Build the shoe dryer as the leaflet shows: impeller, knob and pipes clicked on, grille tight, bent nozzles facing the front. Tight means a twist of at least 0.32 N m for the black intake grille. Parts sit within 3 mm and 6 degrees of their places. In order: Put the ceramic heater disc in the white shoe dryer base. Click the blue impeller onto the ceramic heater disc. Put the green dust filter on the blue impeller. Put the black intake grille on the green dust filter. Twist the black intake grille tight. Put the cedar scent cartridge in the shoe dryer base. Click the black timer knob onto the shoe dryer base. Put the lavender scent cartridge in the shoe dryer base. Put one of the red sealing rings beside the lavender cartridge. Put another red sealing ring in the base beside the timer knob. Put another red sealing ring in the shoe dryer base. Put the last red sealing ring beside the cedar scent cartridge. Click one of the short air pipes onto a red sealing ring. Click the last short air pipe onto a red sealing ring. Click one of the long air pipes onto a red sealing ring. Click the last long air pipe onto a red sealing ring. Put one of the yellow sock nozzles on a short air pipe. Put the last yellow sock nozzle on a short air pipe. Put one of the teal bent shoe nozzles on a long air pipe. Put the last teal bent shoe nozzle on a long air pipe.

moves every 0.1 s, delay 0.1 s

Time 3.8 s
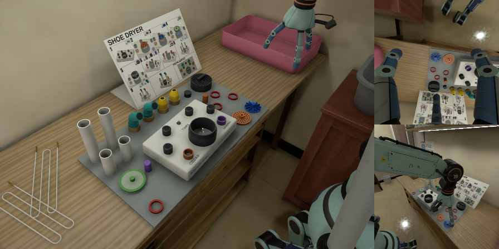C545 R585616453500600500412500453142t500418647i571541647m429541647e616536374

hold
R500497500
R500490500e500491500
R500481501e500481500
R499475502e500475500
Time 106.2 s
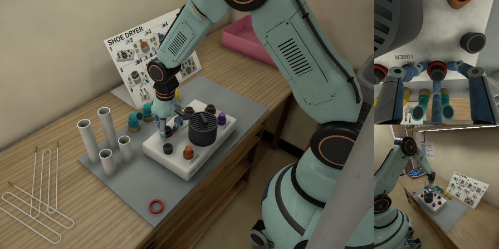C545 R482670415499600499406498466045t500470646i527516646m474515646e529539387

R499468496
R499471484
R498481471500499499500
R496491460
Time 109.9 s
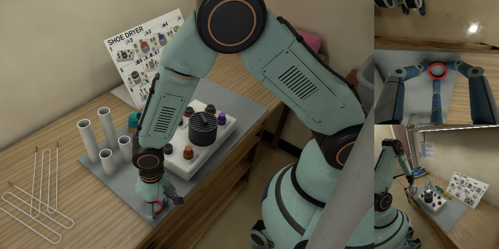C545 R477684351500600500408500462042t500473647i528516647m476514647e515544355

R502475508t500505498i494497498m505498497
R504467518t500504499m504499498
R506466530m504498498
R507470539t500503499i494497498m504498498
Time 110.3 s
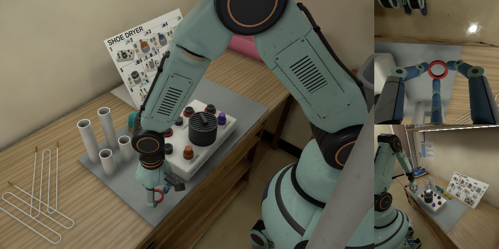C545 R478673357500600499408500462039t500474646i527515646m477513646e521537357

R507476543t500504498i493496498m505497498
R508481545t500505498i492496498m506497498
R509483547t500505498i491495497m507497498
R509486547
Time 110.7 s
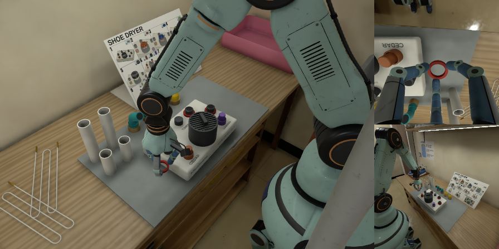C545 R481663376500600499408500462038t500475646i526515646m477512646e531530366

R508493543
R506499536t500504499i493497498m506497498
R504504522t500503500i497499500m504498499
R502506510t500499502i501501503m499501503
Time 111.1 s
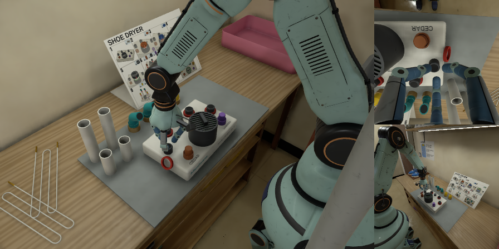C545 R484660393500600499408500462024t500480644i518510644m484509644e535529373

R500505503t500500502i501501503m499501503
R500503500t500501502i500500503m500500503
Rt500503501i497498501m503498501
Rt500504500i496497500m504498500
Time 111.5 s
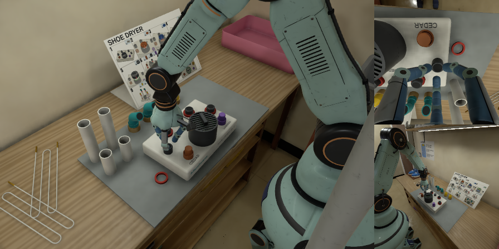C545 R485662394500600499408500462024t500481646i519511647m484509647e534531375

R500500500t500505500i495497500m505497500
Rt500505500i495497500m505497500
Rt500505500i495497500m505497500
Rt500505500i495497500m505497500
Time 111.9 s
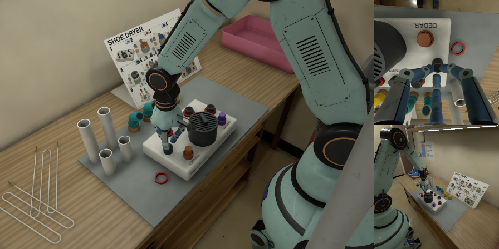C545 R485662394500600499408500462012t500486647i514508647m489506647e534531375

Rt500505500i495497500m505497500
Rt500505500i495497499m505497499
Rt500501500i499500499m500500499
R499500498500502500500t500485500i512507500m486508500
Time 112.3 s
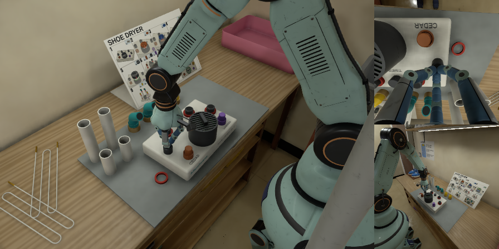C545 R485662394500600499408500462001t500492647i508505647m493504647e534531375

R498499495500504500500t500474500i523513500m476514500
R497496489500509500500t500470500i526515500m472516500
R495494483500514500500t500479500
R493494479500517500500
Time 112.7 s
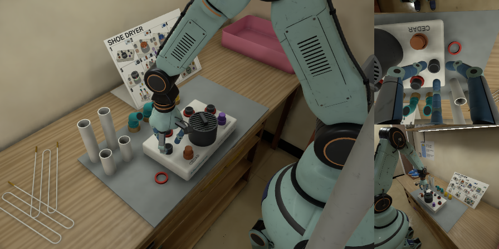C545 R484661391500600499404500472052t500465647i529517647m471517647e534530373

R493495478500518500500
R493500478500518500500i502501500
R492508477500519500500
R493522481500515500500
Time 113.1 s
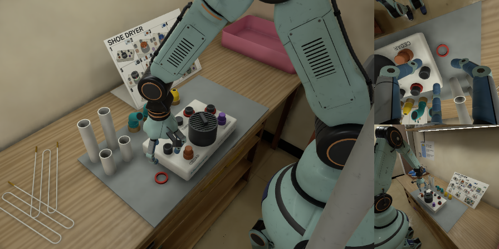C545 R481660381501600500400501499067t500458647i536521646m464521647e534529369

R496536487500510500500
R498534494500506500500
R499524498
R500513499
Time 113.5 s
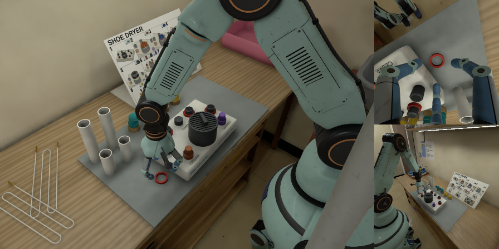C545 R479673377501600500401501513068t500458647i536521647m463521647e525536368

R500507500
R500503500
hold
hold
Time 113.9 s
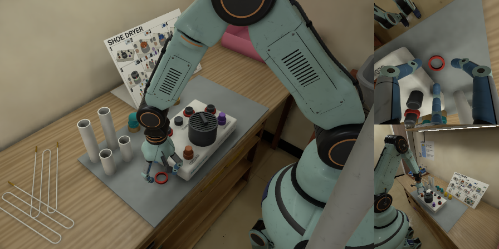C545 R479676376501600500401501513068t500458647i536521647m463521647e522538369

R500506500499500501500t500503500i498499500m502499500
R500512501t500506500i496498500m505497500
R500517501
R500519500t500506500i496498500m505497500
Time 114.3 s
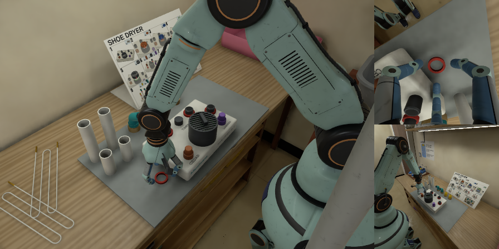C545 R479680377500600499401500512062t500462647i534520647m466520647e521540369

R500514500t500506500i496498500m505497500
R500508500t500506500i496498500m505497500
Rt500506500i496498500m505497500
R500501500t500506500i496498500m505497500
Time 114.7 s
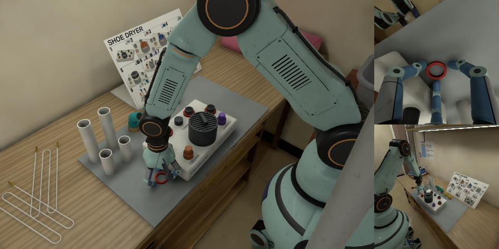C545 R479685377500600499401500513050t500469647i530517647m471517647e517544370

Rt500506500i496497500m505497500
Rt500507499i496497500m505497500
Rt500507499i496497500m505497500
Rt500502499i499499500m501500500
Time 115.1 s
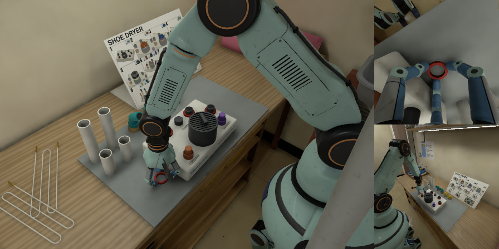C545 R479685377500600499401500513040t500474647i526515647m475514647e517544370

Rt500504498i496498498m505497498
Rt500508497i491495497m510495496
Ri491495497
R500495500
R500486500
R500473501
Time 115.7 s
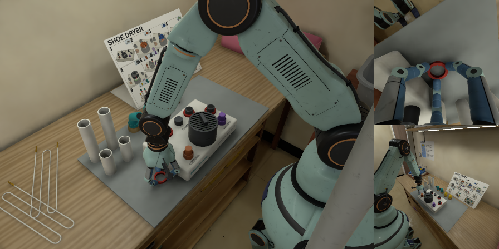C545 R479683377500600499401500513038t500475647i525514646m477514647e518543370

R501462502i492495497
R503455508500497500500
R505456515500493500500
R508465525500489499500
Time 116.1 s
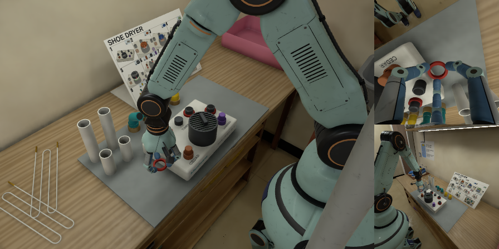C545 R480666379499600500400499509038t500475647i525514646m477514647e527534369

R510478532500487499500
R509494531500488500500
R507504526500489500500
R504509515
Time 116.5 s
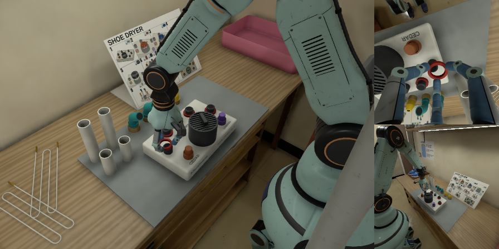C545 R484659392499600499400499491038t500475647i525514646m477514647e536529372

R501509505501498500500
R500507501501499500500i491496497m508493497
hold
R500501500
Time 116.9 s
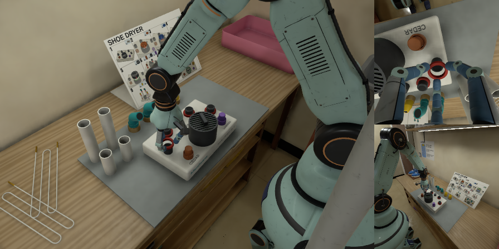C545 R484662394500600499401500487038t500475647i525515646m477514647e534531375

hold
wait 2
R501501500
R501504501500500501500
R501508501
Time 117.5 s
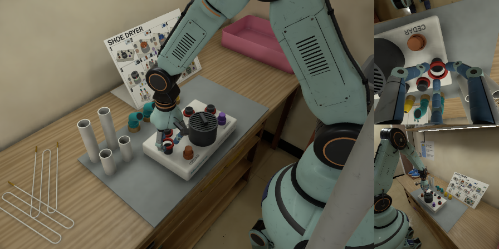C545 R484663394500600500401500487038t500475647i524515646m476514647e534531375

R500512500
R500515500i492494497m509495497
R500516500
R500512500
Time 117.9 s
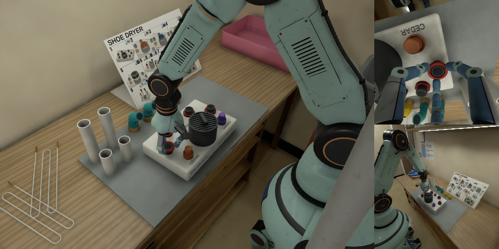C545 R485667394499600499401499487038t500475647i524515646m476514647e531533376

R500507500
hold
hold
R500501500t500505498i494496497m507496497
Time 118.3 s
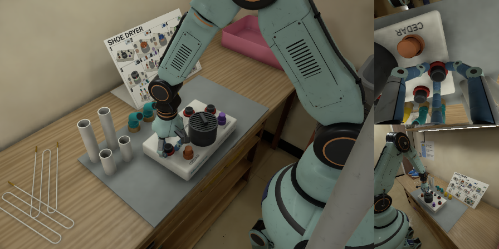C545 R485671395499600499401499487038t500475647i525514646m477514647e529535377

R500502500t500502499i498499499m502499499
Rt500499500i501501500m499501500
R500499500t500496500i503502500m497501500
R500493500t500494500i504502500m496502500
R500485500t500488500i509505500m491504500
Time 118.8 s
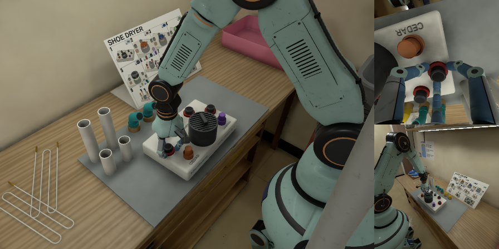C545 R485671395499600500401499487041t500474647i526515646m475515647e529535377

R499474499t500491500i505503500m494503500
R494468498499501500500i503501500
R481471496499505500500
R467478493500508499500
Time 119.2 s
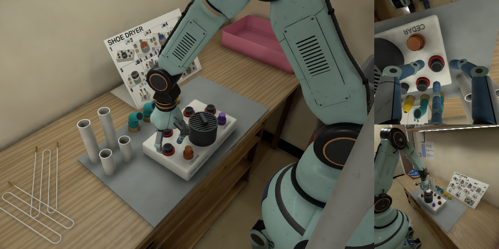C545 R483661394499600499401499487058t500463647i533519646m468518647e535530374

R455486491500510499500
R450492489500512499500
R448495489500512500500
R449497489500512500500
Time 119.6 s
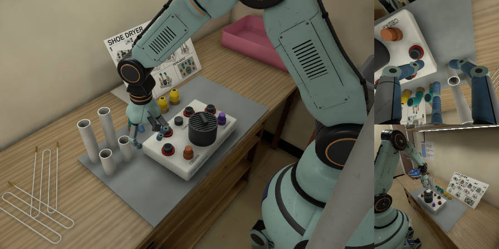C545 R466654390500600499400500503058t500463647i533518646m468518647e529534372

R449500489500512500500
R451503490500511500500
R461509492500509500500
R474514495500506501500
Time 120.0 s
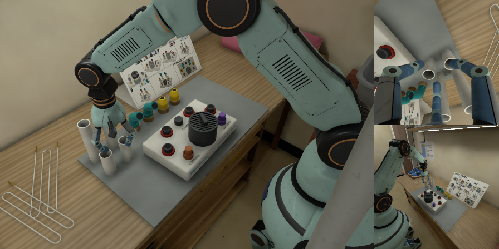C545 R443653386501600499402502520058t500463647i533518646m468518647e515545370

R487515498
R497514499500501501500
R500509500
R500505500
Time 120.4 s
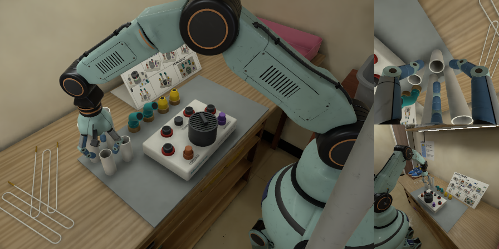C545 R436659384501600499403501526058t500463647i533518646m468518647e509553370

R500502500
hold
hold
hold
hold
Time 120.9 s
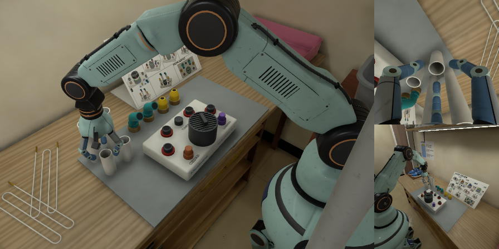C545 R436661384501600499403501526058t500463647i533518646m468518647e509553370

R500509501t500505500i496498500m505497500
R500518501501499500500
R500518501t500505500i496498500
R500512500t500505500i496498500m505497500
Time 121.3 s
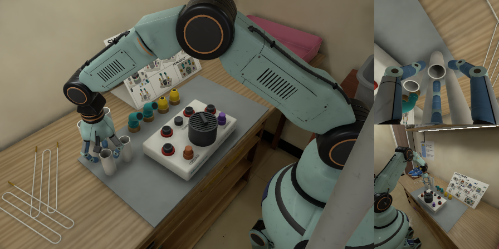C545 R436666384501600500403501525050t500467647i530517646m472516647e508555370

R500505500t500505500i496498500m505497500
R500501500t500505500i496498500
Rt500505500i496498500m505497500
Rt500505500i496498500m505497500
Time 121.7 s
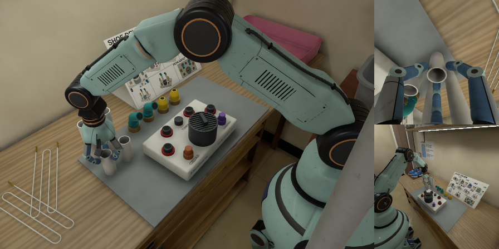C545 R436668384501600500403501525039t500473647i525515646m477513647e507557370

Rt500505500i496498500m505497500
Rt500501500i499500500m502499499
R500499500t500506497i493496497m508495496
R500494500t500510495i487492494m514492493
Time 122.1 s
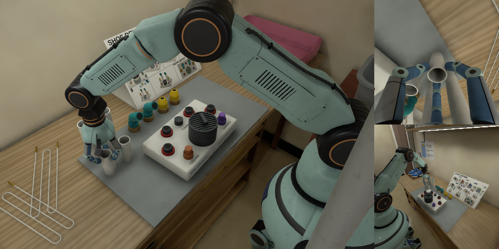C545 R436668384501600500403501525036t500475647i524514647m479513647e507557370

R500485500t500514494i483490492m517490491
R502471500i484491493
R506460501500498500500t500508497i489494496m511492495
R514455503500495500500
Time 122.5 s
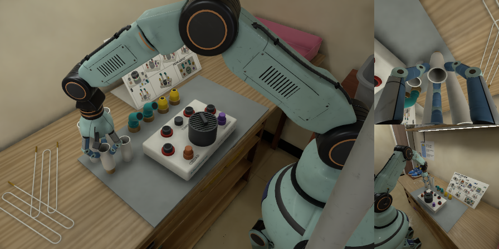C545 R437658385500600500403500525033t500476646i523513646m480512646e509553370

R523457505499493500500
R534465507499490499500t500510496i487494495m512492494
R542475509500487499500t500511496i485493494m514491493
R547486511500485499500t500513495i484492493m516490492
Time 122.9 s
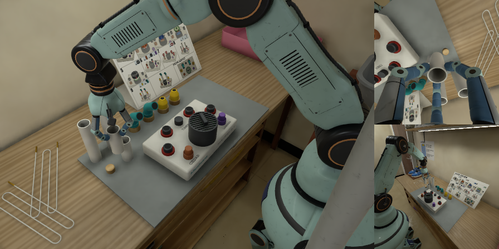C545 R449642387500600500401500512033t500476646i523513646m480512646e521539369

R550494511500484499500
R551500511500484499500
R549504511500485499500
R545508510500486499500
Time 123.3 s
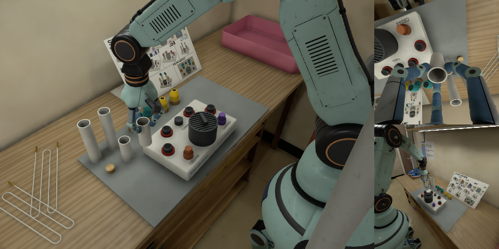C545 R470640392500600500401500489033t500476646i523513646m480512646e537528369

R537511508500488499500
R522511505500493499500
R510510502500497499500t500510496i487493494m513491494
R503507501t500509497i488494495m511492495
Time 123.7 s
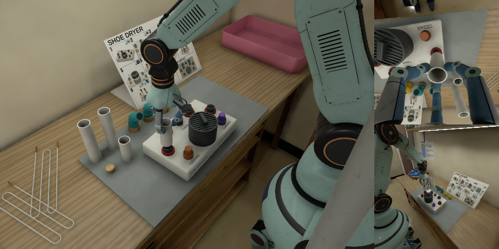C545 R484644395500600500403500474033t500476646i523513646m480512646e544524370

R501504500t500508497i489494496m510492495
R500501500
hold
hold
hold
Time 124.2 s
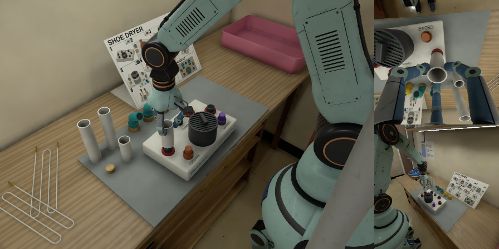C545 R484645395501600500403501474033t500476646i523513646m480512646e544524370

R500502500
R500504499
R500507499
R500511500
R500514500
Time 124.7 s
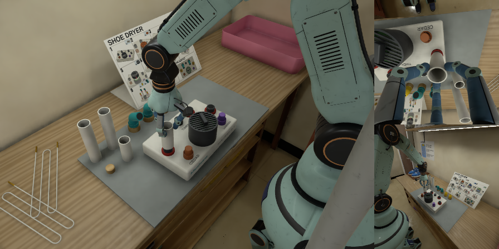C545 R484647395501600500403501474033t500476646i523513646m480512646e543525371

R500514500
R500510500
R500505500
Rt500510496i488493495m512492495
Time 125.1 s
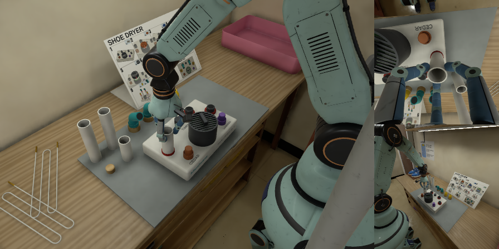C545 R484652395501600500403501474033t500476646i523513646m480512646e540527372

Rt500511496i486492494m514491494
Rt500513495i485491493m516490493
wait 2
R500500500
R500498500
R500498500
Rt500509497i490494496m511493495
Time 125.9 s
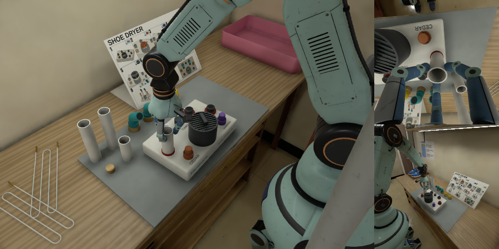C545 R484652394501600500403501474033t500476646i522513646m480512647e540527372

Rt500510496i488493495m512492494
Rt500511495i486492494m514491493
Rt500509496i489494495m511493494
R500500500t500503499i496498499m504498499
Rt500499500i501501500m499501500
Rt500497500i503502500m497502500
R500498500t500495500i504503500m496502500
R500492500t500488500i511506500m488507500
R500485500t500490500i507504500m490506500
